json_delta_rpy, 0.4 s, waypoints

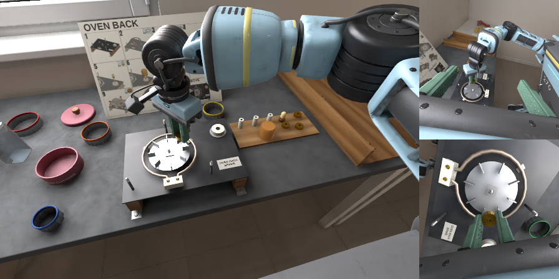R 549 -33 915, 0 0 -100, 82 58 0, 24. L 498 208 1220, 0 -95 -33, -100 0 0, 110. Base. Head -14 49. Camera 198 -19 1285, 64 -16 -75, -25 -97 0

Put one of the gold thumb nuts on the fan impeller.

{"right": {"position": {"x": -5.3, "y": 22.9, "z": -8.1}, "rotation": {"roll": -0.2, "pitch": -0.4, "yaw": 3.6}, "grip": 0.00}, "left": {"position": {"x": 0.0, "y": 0.0, "z": -0.1}}, "base": {"forward": 0.1, "left": 0.1, "turn_left": 0.0}}
